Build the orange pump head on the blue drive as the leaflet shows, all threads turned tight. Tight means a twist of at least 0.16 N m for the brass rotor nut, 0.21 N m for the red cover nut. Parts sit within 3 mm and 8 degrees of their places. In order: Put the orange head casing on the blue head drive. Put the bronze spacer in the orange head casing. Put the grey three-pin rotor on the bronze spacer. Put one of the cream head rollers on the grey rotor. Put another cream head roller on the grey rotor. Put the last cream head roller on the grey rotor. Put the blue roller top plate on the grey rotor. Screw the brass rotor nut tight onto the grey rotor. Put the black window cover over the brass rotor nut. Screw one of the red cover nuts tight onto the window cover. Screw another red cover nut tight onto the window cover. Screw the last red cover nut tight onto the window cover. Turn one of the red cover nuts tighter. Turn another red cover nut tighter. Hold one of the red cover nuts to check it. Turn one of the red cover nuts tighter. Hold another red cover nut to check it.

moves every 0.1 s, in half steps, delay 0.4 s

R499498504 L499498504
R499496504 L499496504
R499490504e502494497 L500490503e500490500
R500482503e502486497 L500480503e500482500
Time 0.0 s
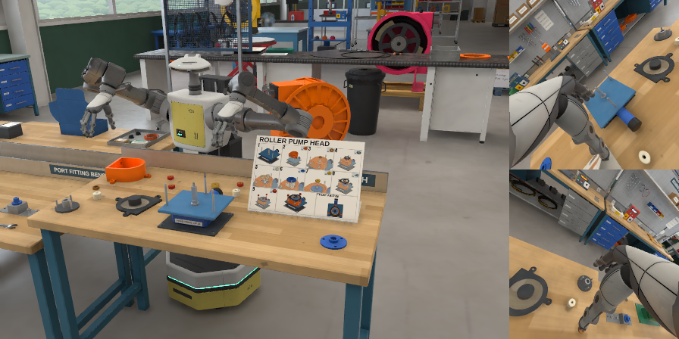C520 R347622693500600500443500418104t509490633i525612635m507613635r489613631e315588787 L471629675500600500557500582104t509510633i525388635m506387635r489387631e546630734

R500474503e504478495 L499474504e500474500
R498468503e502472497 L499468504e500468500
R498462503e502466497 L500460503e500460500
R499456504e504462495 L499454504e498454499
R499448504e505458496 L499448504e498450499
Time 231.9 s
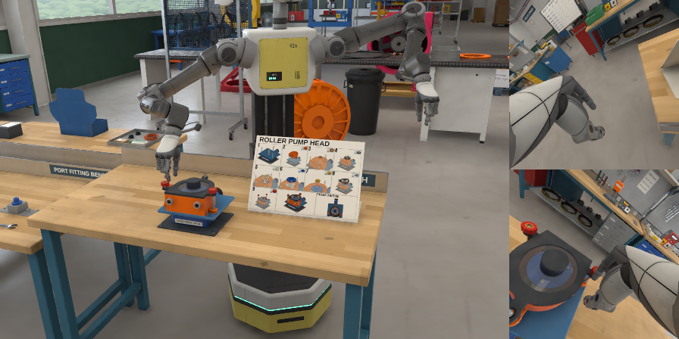C520 R423653643501600500466500406022t514523635i516575635m507547580r489544571e388603744 L665618694500600500482500598024t514477634i516421635m507453580r489456572e678526796

R472498511
hold
Ri498493499
R496504505i499491499
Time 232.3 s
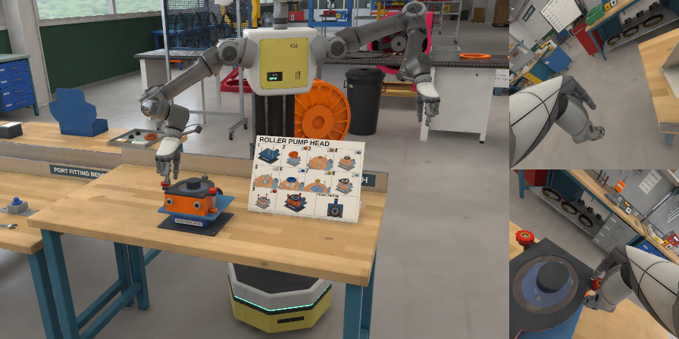C520 R423653637501600500467501406023t514523635i518578636m506547580r489544571e390603739 L666619694499600500482500598024t514477634i516421635m507453580r489456572e678525796

Ri499490499
Ri500490499
R496504509i500489499
R483504520
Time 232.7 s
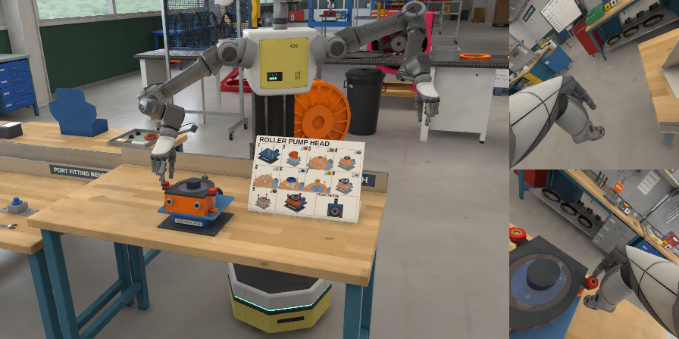C520 R419652637501600499467500406026t514523635i516584636m506547580r489544571e388602741 L665619694499600500482500598024t514477634i516421635m507453580r489456572e678525796

R475504531i501488499
R483508540
R501508538
R525502523i501495499e505510504
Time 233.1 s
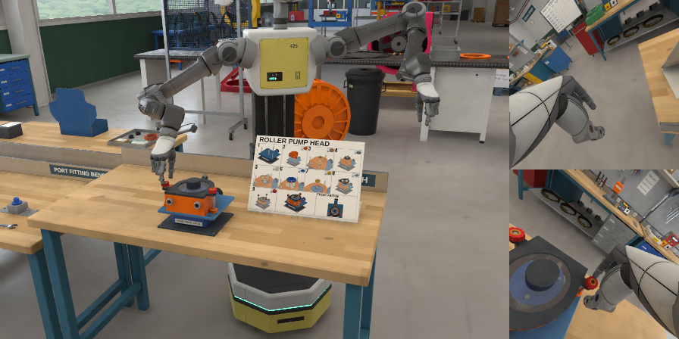C520 R419652637501600499467499406025t514523635i515582636m506547580r489544571e388602741 L665619694499600500482500598024t514477634i516421635m507453580r489456572e678525796

R541498508i500503500e511518488
R548498486i499506501e519522467
R538498469i499506501e523520455
R512498464
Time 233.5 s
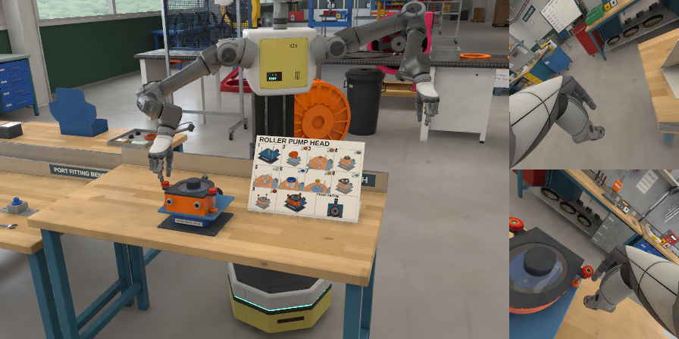C520 R416653644501600500467500406020t514523635i516572635m507547580r489544571e386599747 L665618694500600500482500598024t514477634i516421635m507453580r489456572e678525796

R484500471i500502500
R466498489
R457498508
R456500522
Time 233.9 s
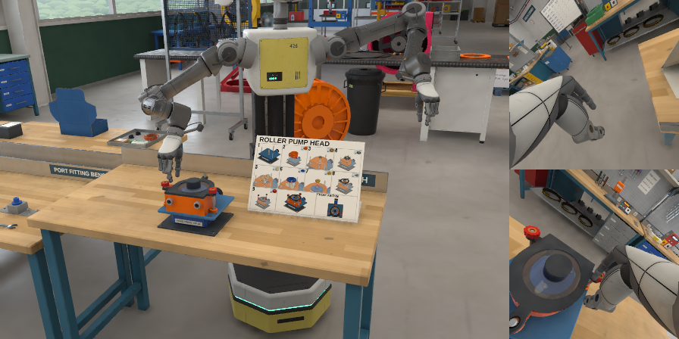C520 R425653641500600500467500406022t514523635i516576636m506547580r489544571e389604741 L666619694500600500482500598024t514477634i516421635m507453580r489456572e678526796

R462504534i498496499e486490532
R481506538i499494499e492498531
R501508536i499494500e496502522
R525502523i500494500e502508507
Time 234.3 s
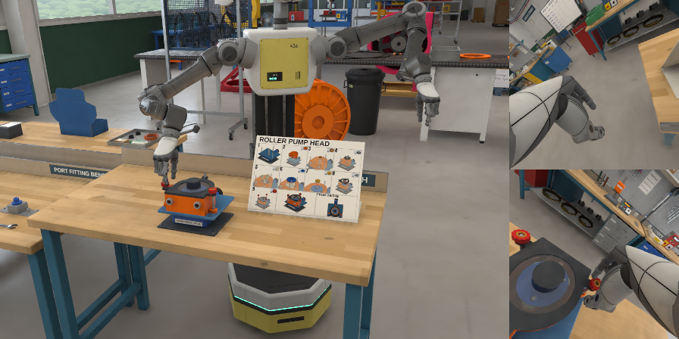C520 R421652637501600500467500405025t514523635i518582636m506547580r489544571e389602740 L666619694499600500482500598024t514477634i516421635m507453580r489456572e678525796

R541500508i500497500
R548498486i501500500
R542498467i501503500
R511498461i500503500
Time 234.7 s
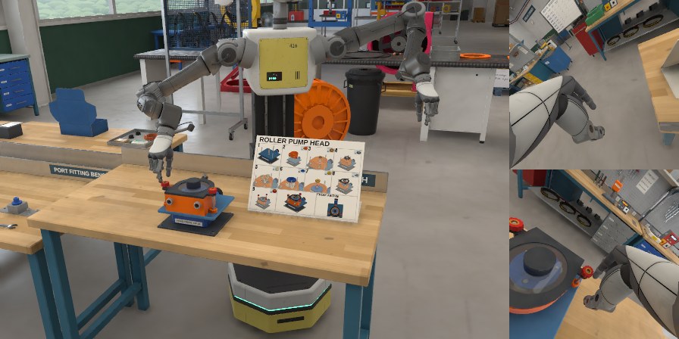C520 R416653644501600500467500406024t514523635i516579635m506547580r489544571e386600747 L665618694500600500482500598024t514477634i516421635m507453580r489456572e678526796

R484498468
R466498489e497496500
R457498508e491494518
R457500525
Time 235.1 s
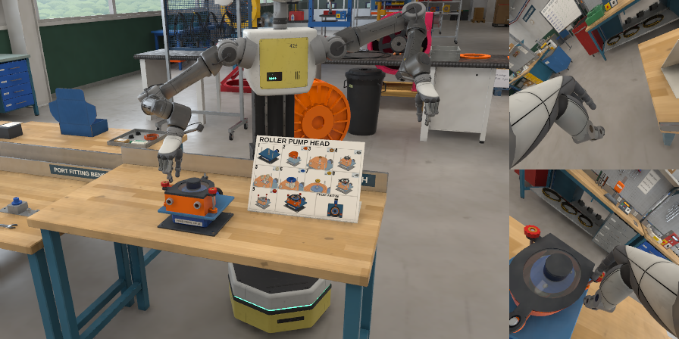C520 R425653641500600500467500406022t514523635i517576635m507547580r489544571e389603741 L666619694500600500482500598024t514477634i516421635m507453580r489456572e678526796

R465502534i499495500
R483504540i499492500
R503504537i500491500
R527502525i501492499
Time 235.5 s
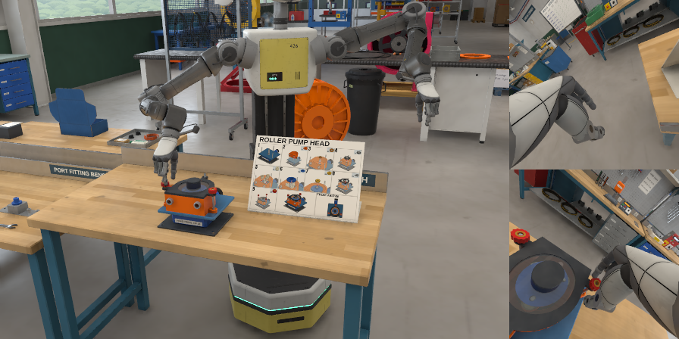C520 R420653637501600500467500406025t514523635i517583636m506547580r489544571e389602740 L666619694499600500482500598024t514477634i516421635m507453580r489456572e678525796

R541500508
R546498485i500500499e521524468
R539498467i500503500e525526456
R512500464e517512460
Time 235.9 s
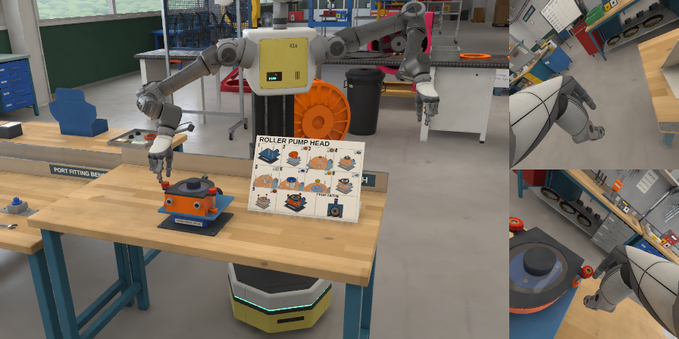C520 R416653644501600500467500406023t514523635i516579636m506547580r489544571e386600747 L665618694500600500482500598024t514477634i516421635m507453580r489456572e678526796

R484498471i500502501e507500478
R466498489e496492499
R457498508e488488516
R457500525
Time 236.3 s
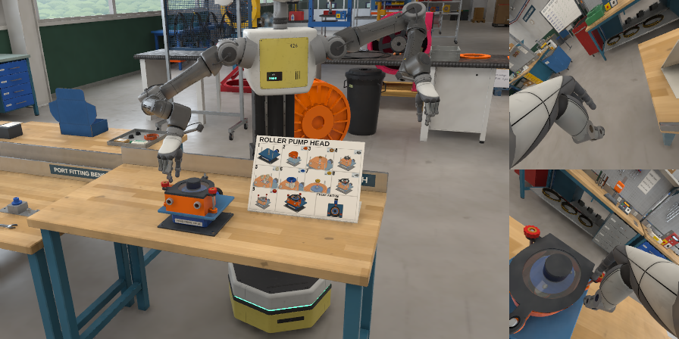C520 R425653641501600500467500406022t514523635i516576635m506547580r489544571e389604741 L666619694500600500482500598024t514477634i516421635m507453580r489456572e678526796

R463502533i498495499
R481504538i499492499
R503506537i500491499
R527502525i500493499
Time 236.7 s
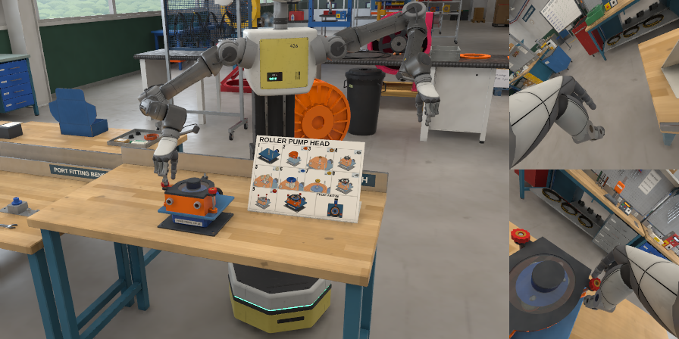C520 R420653637501600500467500405025t514523635i518583636m506547580r489544571e389602740 L666619694499600500482500598024t514477634i516421635m507453580r489456572e678525796

R541500508i500496500e511516488
R546498485i500501500e521524468
R541498468e523522455
R513498462i500504501e517510460
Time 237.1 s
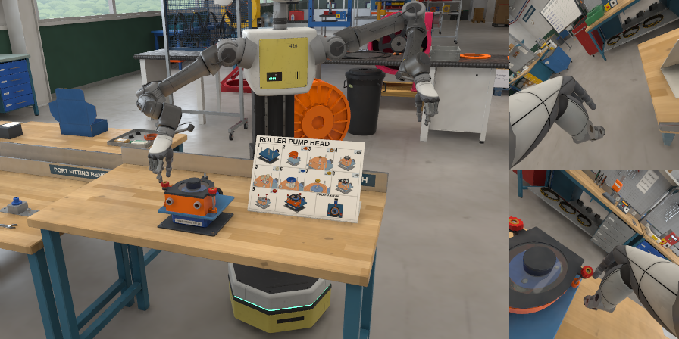C520 R416653644501600500467500406023t514523635i516579635m506547580r489544571e386600747 L665618694500600500482500598024t514477634i516421635m507453580r489456572e678525796

R484500468e508500476
R466498489i500501500e496492499
R460498507e489490514
R472498511i499499499
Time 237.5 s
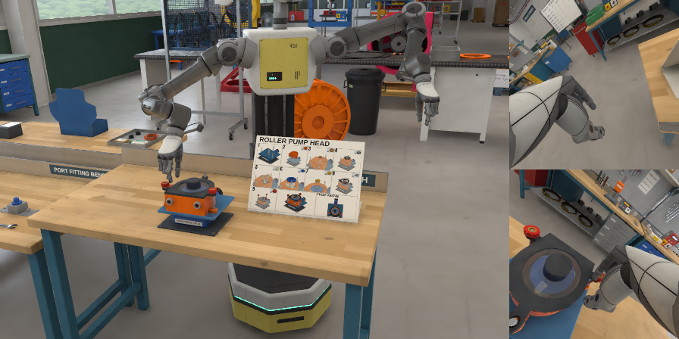C520 R425653641500600500467500406022t514523635i516576635m507547580r489544571e389604741 L666619694500600500482500598024t514477634i516421635m507453580r489456572e678526796

R486500509i498494499
Ri499491499
Ri500490499
Ri500489499
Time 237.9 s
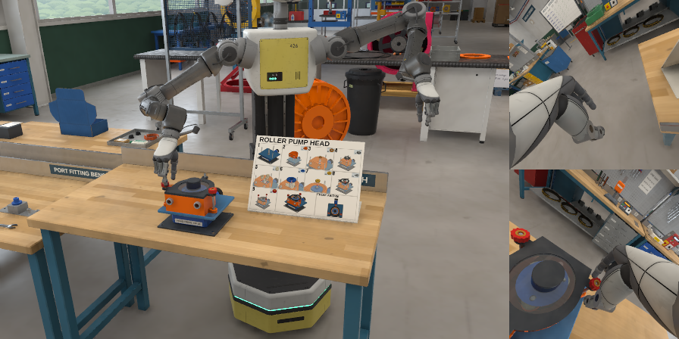C520 R421653637501600500467500406026t514523635i517583636m506547580r489544571e389603740 L666619694499600500482500598024t514477634i516421635m507453580r489456572e678525796

Ri500488499
R497500510i501488499
R485500521i501487499
R477502531i501486498
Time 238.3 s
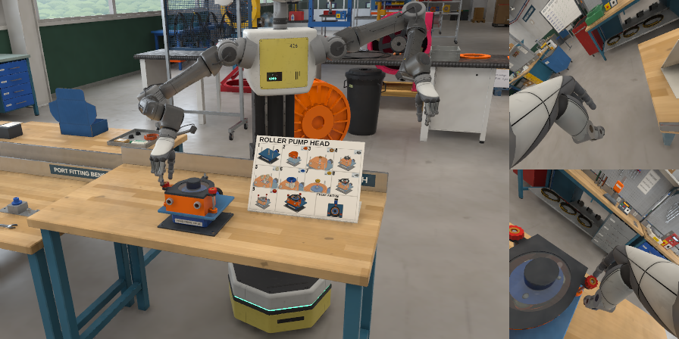C520 R419653637501600500467500406026t514523635i516584636m506547580r489544571e389602741 L665619694500600500482500598024t514477634i516421635m507453580r489456572e678525796

R489504539i501486498
R507504538
R527502525i501497500
R540500510i500506501e511516488
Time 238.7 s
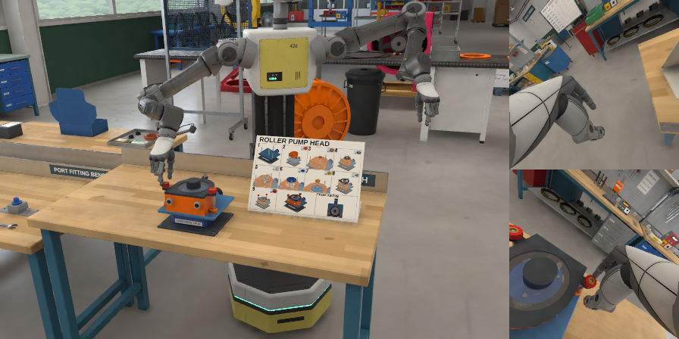C520 R417653638500600499467500406025t514523635i515582636m506547580r489544571e388601742 L665619694499600500482500598024t514477634i516421635m507453580r489456572e678525796

R545498486i499508501e521524468
R538498469e523522455
R511498461e517510460
R484498468e508500476
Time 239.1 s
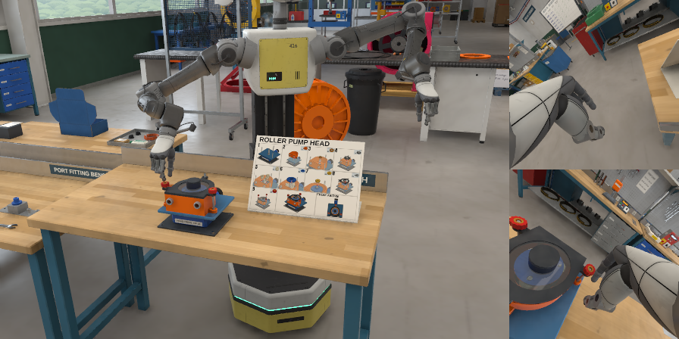C520 R418653645501600500467500406019t514523635i517570634m507547580r489544571e386600747 L665618695500600500482500598024t514477634i516421635m507453580r489456572e678526796

R466498489i500501500e496492499
R458498509
R457500525
R463504533
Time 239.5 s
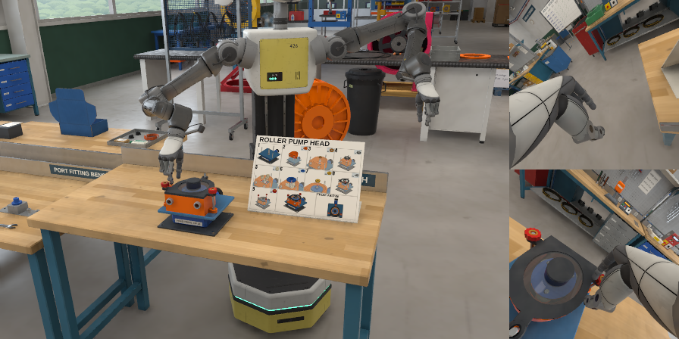C520 R425653639500600500467500406023t514523635i516577635m506547580r489544571e390604740 L666619694499600500482500598024t514477634i516421635m507453580r489456572e678526796

R480508537i499496500
R501508536i500494500
R525504523e504510508
R543500509e513518490
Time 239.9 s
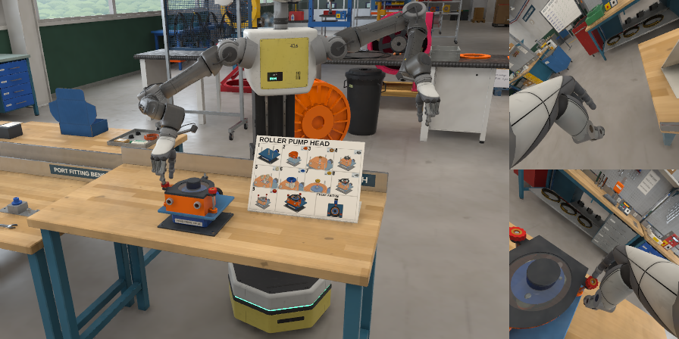C520 R418652638501600499467500406025t514523635i517582635m506547580r489544571e388601742 L666619694499600500482500598024t514477634i516421635m507453580r489456572e678525796

R548496486i501500500e519522467
R542496467i500502500
R513500462i499502500
R484500468
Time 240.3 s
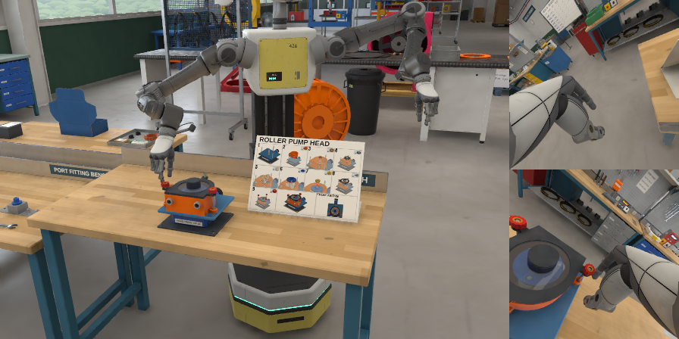C520 R418654645501600500467500406023t514523635i516577635m506547580r489544571e386601747 L665618694500600500482500598024t514477634i516421635m507453580r489456572e678526796

R464498488i500501500
R457496508
R457498525e487490528
R464502535
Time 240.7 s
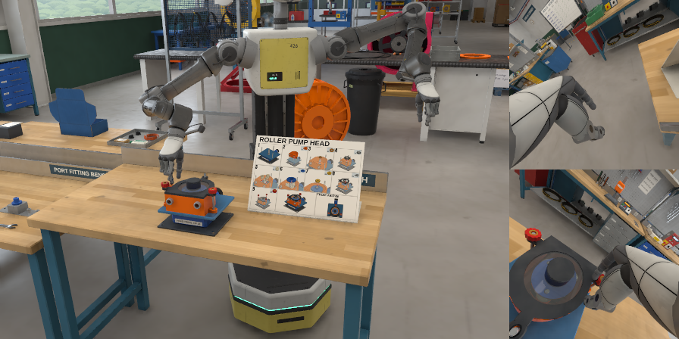C520 R426654639500600500467500406023t514523635i516577635m506547580r489544571e390604740 L666619694499600500482500598024t514477634i516421635m507453580r489456572e678526796

R483504540i499492500
R504506535i500491500
R525504523i500493499
R541500508
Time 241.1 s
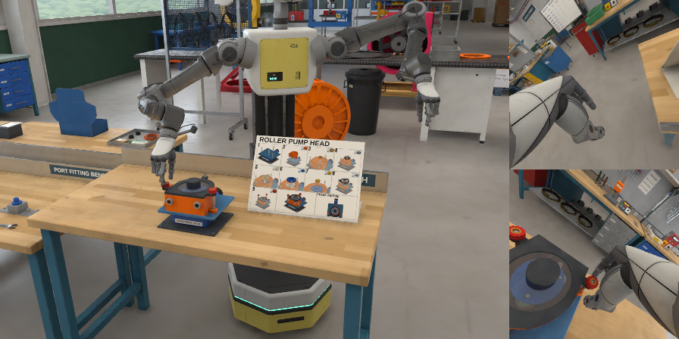C520 R418653638501600500467500406026t514523635i517585636m506547580r489544571e388601742 L666619694499600500482500598024t514477634i516421635m507453580r489456572e678525796

R548498486i500501500
R540498470e525524456
R510498463i500504501e520516463
R484498468e508502476
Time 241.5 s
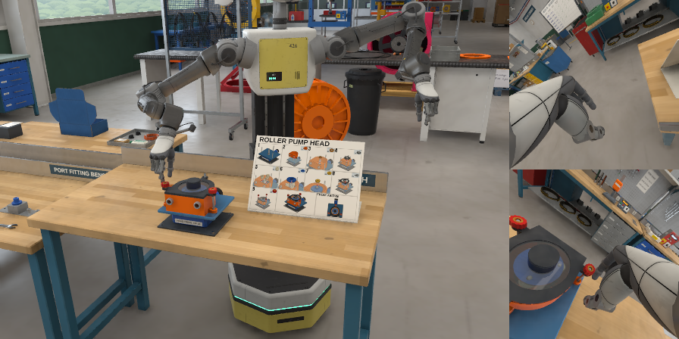C520 R418654645501600500467500406022t514523635i516576635m506547580r489544571e386600747 L665618694500600500482500598024t514477634i516421635m507453580r489456572e678526796

R466498489i500501500e495492496
R461498506e489488512
R470498510e492492511
Ri498495499
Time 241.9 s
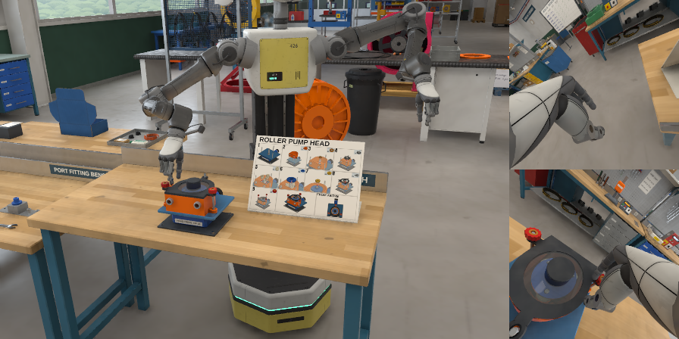C520 R425654639500600500467500406023t514523635i516577636m506547580r489544571e390604740 L666619694499600500482500598024t514477634i516421635m507453580r489456572e678526796

Ri499492499
Ri499491499
Ri500489499
Ri500488499
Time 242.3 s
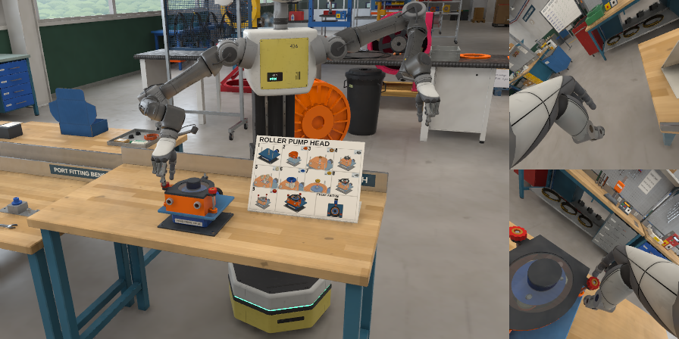C520 R420653637501600500467500406026t514523635i517584636m506547580r489544571e389602740 L666619694499600500482500598024t514477634i516421635m507453580r489456572e678525796

Ri501488498
R496502512i501487498
R486502522i501486498
R479502532i501485498
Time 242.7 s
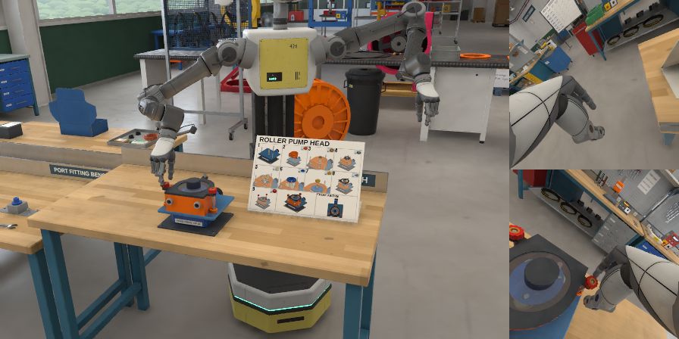C520 R419653637501600500467500406026t514523635i515584636m506547580r489544571e389602741 L665619694500600500482500598024t514477634i516421635m507453580r489456572e678525796

R489502539i502485498
R507504538i502488498
R527504525
R540500510i499506501e513518490
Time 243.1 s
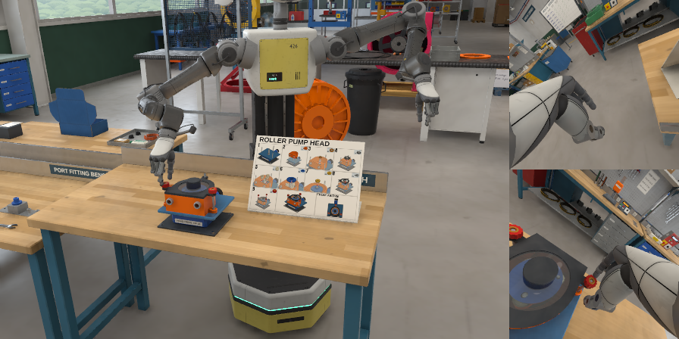C520 R418653638500600499467500406026t514523635i515583636m506547580r489544571e388601742 L665619694499600500482500598024t514477634i516421635m507453580r489456572e678525796

R545498486i499509502
R538498469i499508502
R513498462
R485498469i500502500
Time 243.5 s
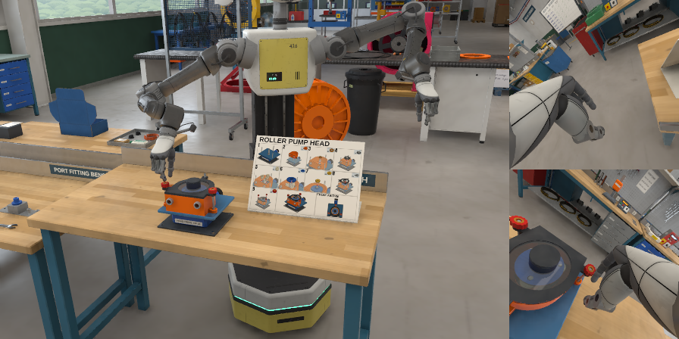C520 R418654645501600500467500406018t514523635i517568633m507547580r489544571e386600747 L665618695500600500482500598024t514477634i516421635m507453580r489456572e678526796

R471498489
R470498503
Ri499500500e500502507
R490502507
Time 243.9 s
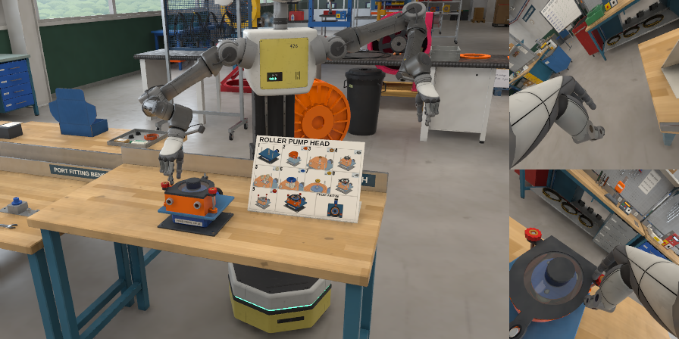C520 R426654639500600500467500406023t514523635i516577636m506547580r489544571e390604739 L666619694499600500482500598024t514477634i516421635m507453580r489456572e678526796

Ri498498500
hold
R494504505i498496499
hold
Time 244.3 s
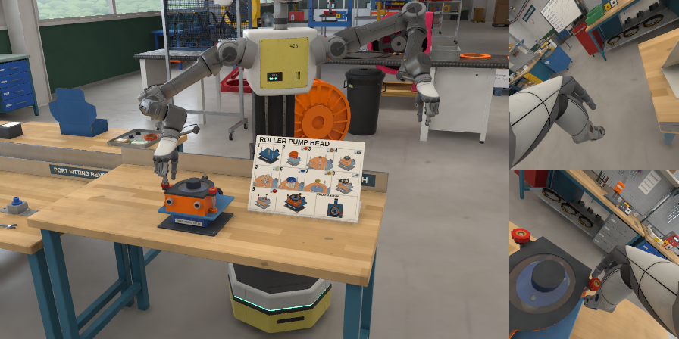C520 R422653637501600500467500406024t514523635i518580636m506547580r489544571e389603739 L666619694499600500482500598024t514477634i516421635m507453580r489456572e678525796

hold
Ri498496500
Ri499495500
R495500506
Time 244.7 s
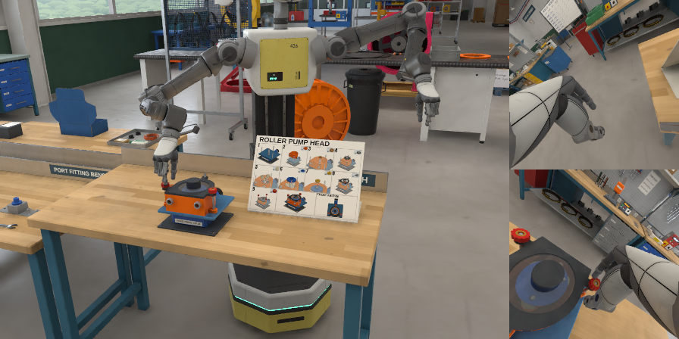C520 R421653637501600499467500405024t514523635i517580636m506547580r489544571e389603740 L666619694499600500482500598024t514477634i516421635m507453580r489456572e678525796

R495486506i499494499
R496472512
R494464528i500496499
R491470548t500499499i501503500e481478533
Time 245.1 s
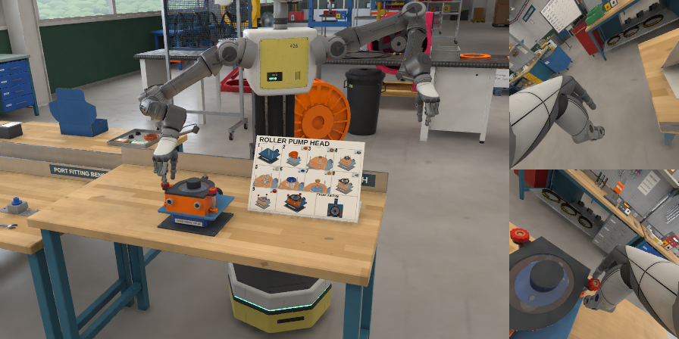C520 R421653637501600499467499406024t514523635i516580636m506547580r489544571e389603740 L666619694499600500482500598024t514477634i516421635m507453580r489456572e678525796

R486490572t500499500e480484560
R483512590t500499500e480486580
R482526594e483488587
R482532594e490490587
